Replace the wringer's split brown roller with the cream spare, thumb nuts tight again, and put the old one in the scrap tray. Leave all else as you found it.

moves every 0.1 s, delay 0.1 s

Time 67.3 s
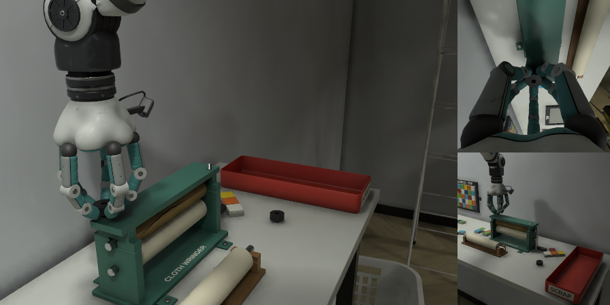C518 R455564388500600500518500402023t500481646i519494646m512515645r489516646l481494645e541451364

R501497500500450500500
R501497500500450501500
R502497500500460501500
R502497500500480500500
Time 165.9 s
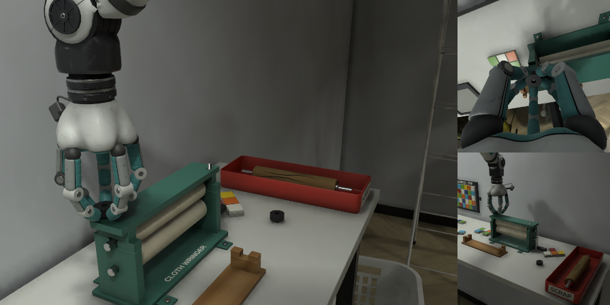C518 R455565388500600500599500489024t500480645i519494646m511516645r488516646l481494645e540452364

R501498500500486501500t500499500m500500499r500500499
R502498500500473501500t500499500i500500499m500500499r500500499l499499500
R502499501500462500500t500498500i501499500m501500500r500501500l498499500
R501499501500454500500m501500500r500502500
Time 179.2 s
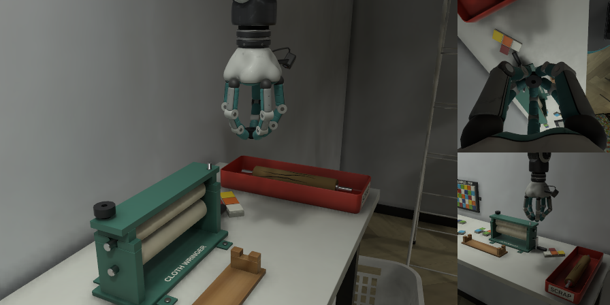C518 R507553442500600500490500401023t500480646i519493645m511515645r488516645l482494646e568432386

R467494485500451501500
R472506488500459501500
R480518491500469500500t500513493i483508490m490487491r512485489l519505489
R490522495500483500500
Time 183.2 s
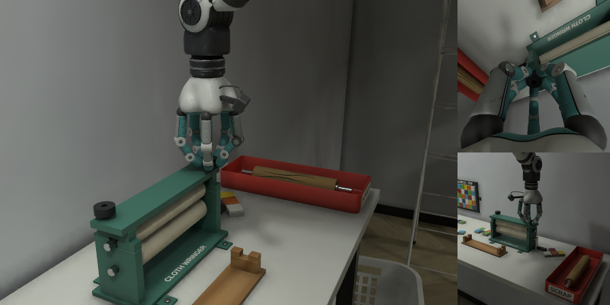C518 R489564435500600500409500542023t500481645i519494645m511516645r488516645l482494645e557443385

R501499501500551500500
R501499501500551500500
R501499501500551501500
R502499501500551501500
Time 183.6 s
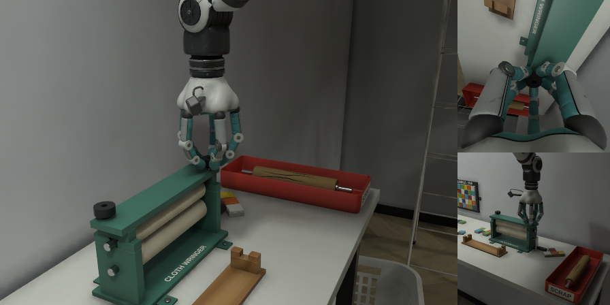C518 R489564435500600500465501594023t500481645i519494645m511516645r488516645l482494645e556443386

R502499501500551500500
R501499501500551500500
R501499501500551500500
R501499501500552500500
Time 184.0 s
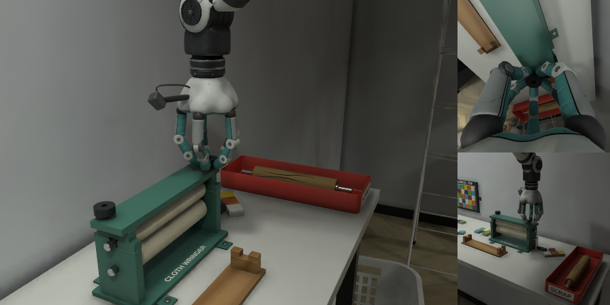C518 R489564435500600500540500592023t500481645i519494645m511516645r488516645l482494645e557443386

R501499501500551500500
R502499501501551500500
R502499501501551500500
R501499501500550500500r513485489
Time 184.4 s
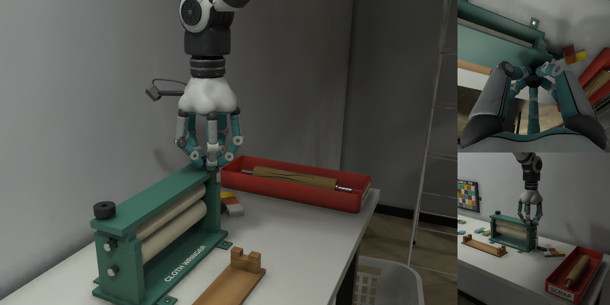C518 R489564435500600500593500537023t500481645i519494645m511516645r488516645l482494646e557443386

R502499501500550500500
R502499501500550500500
R501499501500540500500
R502499501500521500500
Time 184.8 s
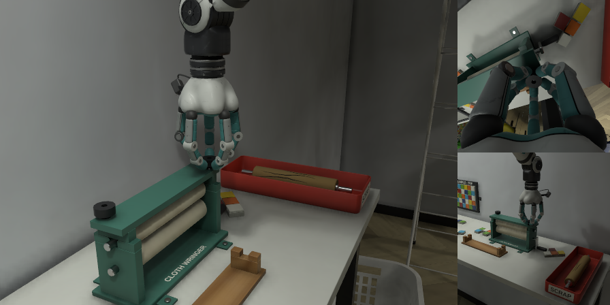C518 R489564435500600500594500465023t500481645i519494645m511516645r488516646l482494646e557443386

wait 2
Rt500510494i487507492m492490493r510487491l516504491
R502498501t500504498i495503497m497496498r504495497l506502497
R502497501500498500500t500499500i501500500m500501500r500501500l500499500
R501497500500496500500
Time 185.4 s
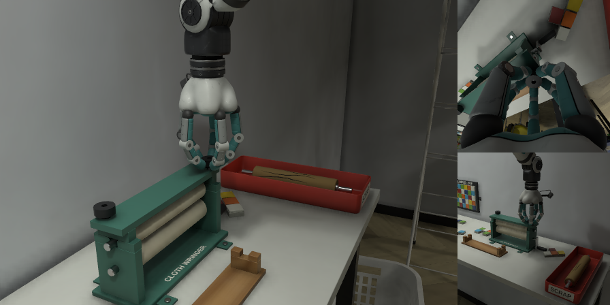C518 R489564435500600500589500454024t500480645i519494645m511516645r488517646l481494646e557443386

R501497500500485500500t500499500m501500500r500501500l500500499
R501497500500472500500i501500500m501500500l500500499
R502498500500461500500t500498499i502499499m502502499r499502499l498500499
R502499500500453500500
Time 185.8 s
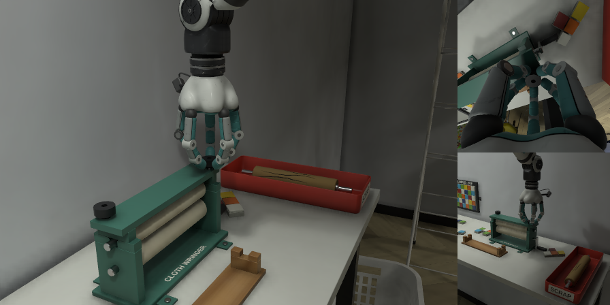C518 R489564435500600500597500475028t500478646i520494645m512518646r487518646l479493646e557443386

R501500500500450500500i501499500r499501500
R501499500500450501500
R501499500500450501500t500499501i501500501m501501501l499500501
R501499500500449500500t500499501i501500501r499500500
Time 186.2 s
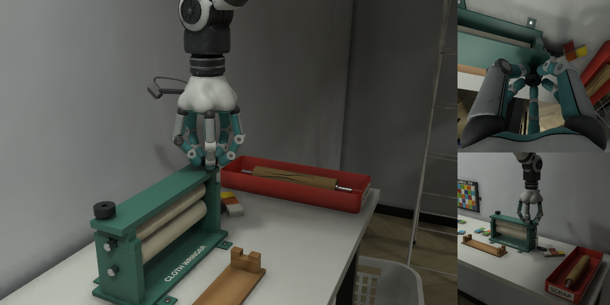C518 R489564435500600500588500547031t500477645i522493645m513519645r486520646l478493645e557443385

R501500500500449500500
R501499500500450500500t500499500i501500500r499501500l499500500
R501499500500450500500t500499500i501500500m501501500
R501499499500449500500m501501501r500501501
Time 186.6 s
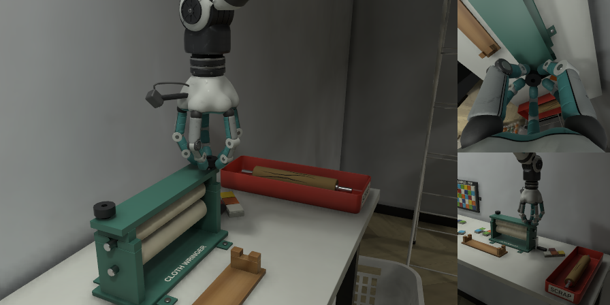C518 R489564435500600500531500595033t500476646i523493646m514520646r485520646l477493646e557443385

R501499499500449500500t500499501i501499501r500501501
R501499500500450500500l499499501
R501499500500450500500
R502499500500450500500
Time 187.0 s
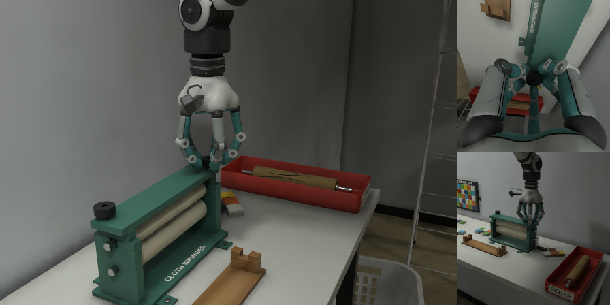C518 R489564435500600500456500590036t500474647i524492647m515521647r485521647l476493646e557443385

R501499500500449500500
R501499500500449500500
R501499500500450500500
R501499500500450500500
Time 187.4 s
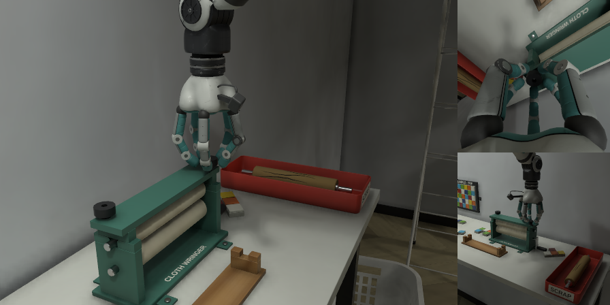C518 R489564435500600500406500533036t500474647i524492647m515521647r485521647l475492647e557443385

R501499500500449500500
R501499500500449500500
R501499500500450500500
R501499500500450500500
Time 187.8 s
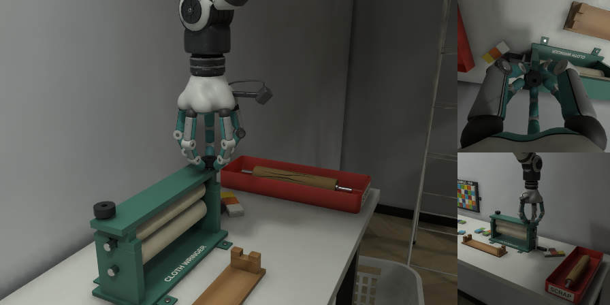C518 R489564435500600500409500458036t500474647i524492647m515521647r485521647l475492647e557443385

R501499500500449500500
R502499499500449500500
R502499499500450500500
R501499500500450500500
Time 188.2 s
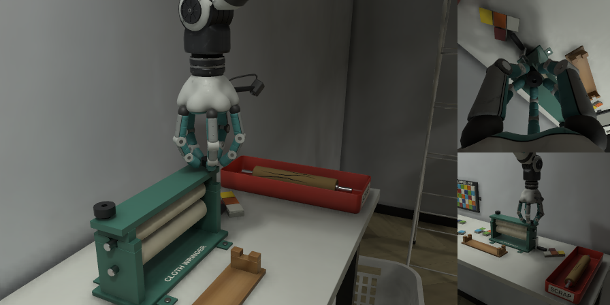C518 R489564435500600500464500407036t500474647i524492647m515521647r485521647l475492647e557443385

R501499500500449500500
R501499500500450500500
R501499500500451501500
R501499500500460501500
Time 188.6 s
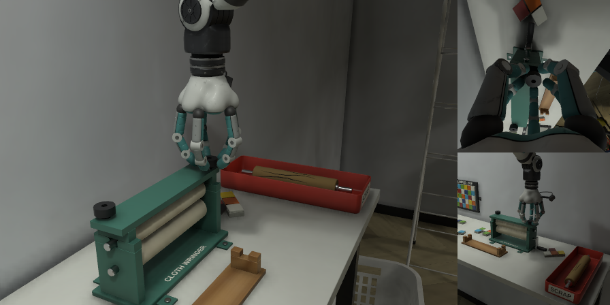C518 R489564435500600500539500408036t500474647i524492647m515521647r485521647l475492647e557443385

R501499500500479500500
hold
hold
hold
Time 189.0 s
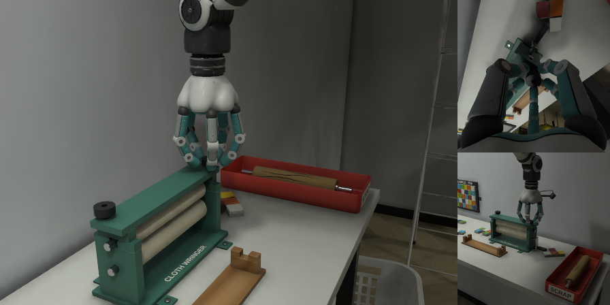C518 R489564435500600500570500428036t500474647i524492647m515521647r485521647l475492647e557443385

Rt500504500i497501500m498497500r502497500l504501500
R501499500500501500500t500506500i495502500m497495500r503496500l506502500
Ri495502500r503495500
R501499499500503500500t500501499i498501499m499498499r501498499l502501499
R501499499500514500500t500504498i493502497m496494497r504494497l508503496
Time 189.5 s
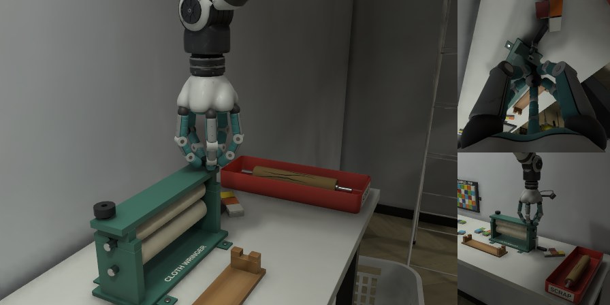C518 R489564435500600500569500428028t500479647i521493647m513518647r487518647l479493647e557443385

R502499500500527500500t500509496i489504494m492490494r507490494l513504493
R501499500500539500500t500511495i486505492m490488492r508488492l515505492
R501499500500547500500
R501498500500550500500t500510494i486504492m489488491r509487492l515505491
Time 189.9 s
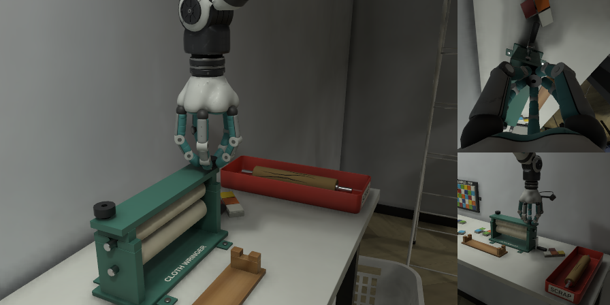C518 R489564435500600500537500407024t500481646i518494646m513516646r488516646l481494646e557443385

R501498500500551500500t500512494i484505491m488486490r510486491l517506490
R501498500500551500500t500513492i482505489m487485488r511484489l520506488
R501498500500550500500t500513493
R501498500500550500500
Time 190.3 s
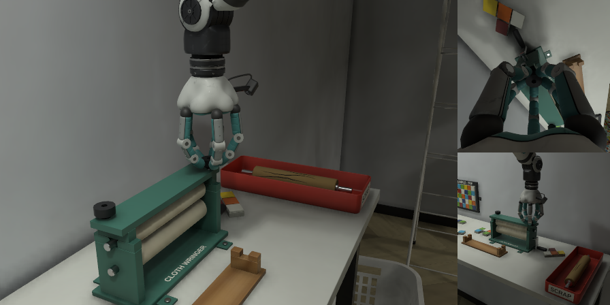C518 R489564435500600500462500407023t500481646i518494645m513516646r489516646l481494646e557443386

R501498500500551500500m486485489l519507489
R501498500500551500500
R501498500500551500500
R501498500500551500500
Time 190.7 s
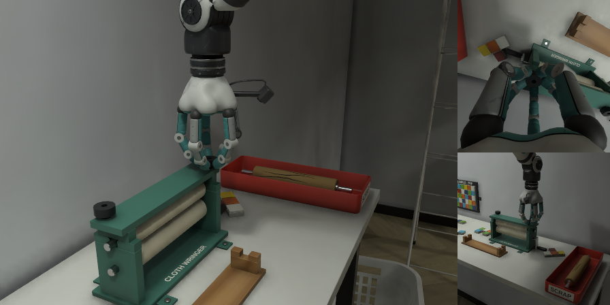C518 R489564435500600500409500459023t500481646i518494645m513515646r489516645l482494646e557443386

R501498500500550500500
R501498501500550500500
R501498501500551500500
R501498501500551500500
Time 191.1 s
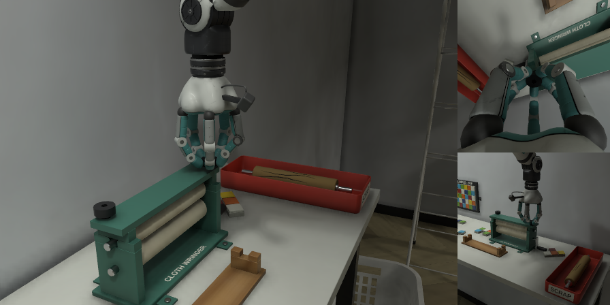C518 R489564435500600500406500534023t500481646i518494645m513515646r489516645l482494646e557443385

R501498501500550500500
R501498501500550500500
R501498501500551500500
R501498501500551500500
